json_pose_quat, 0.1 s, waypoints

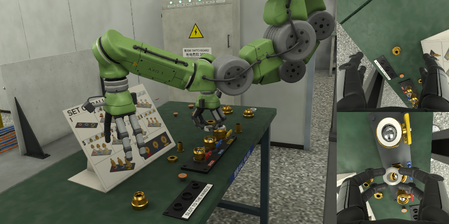R 366 -49 92, 0 -1 -100, -98 18 -1, 24, tips 18 -21 130, 18 19 131, -18 17 130, -18 -19 131. L 413 433 215, 0 0 -100, 86 -51 0, 126, tips 18 74 147, 18 -74 147, -18 -74 147, -18 74 147. Base. Camera -83 1045 532, 48 -83 -29, -88 -48 -8
{"right": {"position": [0.366, -0.049, 0.092], "rotation": [0.002, 0.639, -0.769, 0.006], "gripper": 0.024, "thumb": [0.018, -0.021, 0.130], "index": [0.018, 0.019, 0.131], "middle": [-0.018, 0.017, 0.130], "ring": [-0.018, -0.019, 0.131]}, "left": {"position": [0.413, 0.433, 0.215], "rotation": [0.001, 0.868, 0.496, 0.000], "gripper": 0.126, "thumb": [0.018, 0.074, 0.147], "index": [0.018, -0.074, 0.147], "middle": [-0.018, -0.074, 0.147], "ring": [-0.018, 0.074, 0.147]}, "base": [0.000, 0.000, 0.000]}

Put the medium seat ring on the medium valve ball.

{"right": {"position": [0.358, -0.028, 0.077], "rotation": [0.001, 0.633, -0.774, 0.000], "gripper": 0.009, "thumb": [0.018, -0.018, 0.129], "index": [0.018, 0.014, 0.128], "middle": [-0.018, 0.013, 0.128], "ring": [-0.018, -0.013, 0.128]}, "left": {"position": [0.414, 0.433, 0.215], "rotation": [0.001, 0.868, 0.496, 0.001]}}
